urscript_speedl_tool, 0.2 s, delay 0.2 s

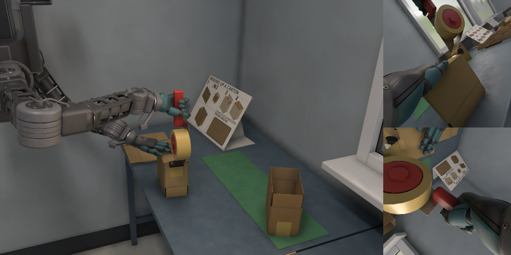R 16 466 1178, 99 13 -7, 4 25 97, 0, tips 37 75 98, 19 39 76, 5 35 67, -9 31 65. L -134 754 1311, 44 89 -11, -87 46 21, 29, tips 56 -104 74, 27 -144 97, 4 -153 102, -18 -145 97. Base. Camera 1652, 0 41 91, 100 -1 0

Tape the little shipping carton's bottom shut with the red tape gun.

speedl(in_tool([-0.038, 0.102, -0.044, 0.12, -0.18, -0.53]), a=5) # right
rq_move(255) # right
set_thumb([0.000, 0.000, 0.000]) # right
set_index([0.000, 0.000, 0.000]) # right
set_middle([0.000, 0.000, 0.000]) # right
set_ring([0.000, 0.000, 0.000]) # right
speedl(in_tool([0.000, 0.000, 0.000, 0.00, 0.00, 0.00]), a=5) # left
rq_move(217) # left
set_thumb([0.003, 0.005, 0.003]) # left
set_index([0.000, 0.000, 0.000]) # left
set_middle([0.005, 0.007, 0.002]) # left
set_ring([0.000, 0.000, 0.000]) # left
set_base([0.000, 0.000, 0.00])
